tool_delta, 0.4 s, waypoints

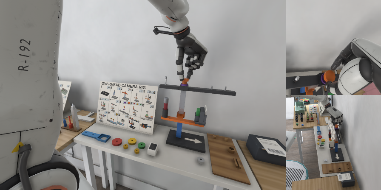R 210 106 628, 1 100 0, 81 -1 58, 21, tips 17 37 177, 21 95 178, 9 64 89, -15 61 79, -31 59 72. Camera 481, 0 31 95, 100 -1 0

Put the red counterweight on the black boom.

R500500485500500500508t504494500i500506500m500498514r501497511l500497509
